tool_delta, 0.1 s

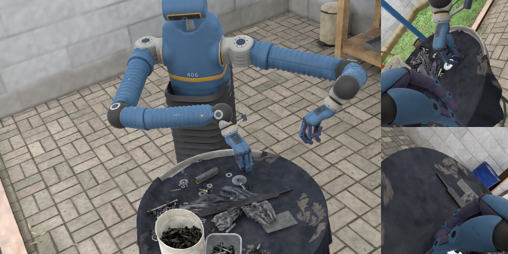R 70 1174 1352, 5 99 -9, 46 -10 -88, 7, tips 14 25 144, 15 58 142, 6 34 83, -9 31 71. L 334 1042 1322, 0 100 0, 99 0 14, 15, tips 15 -27 144, 24 -56 142, 6 -57 142, -9 -31 71. Camera 1191, -7 57 82, 99 13 0

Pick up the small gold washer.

R514513504500500500501t500498500i500500500m500500501r500500500 L500500500500500500501t500500500i500500500m500500500r500500500
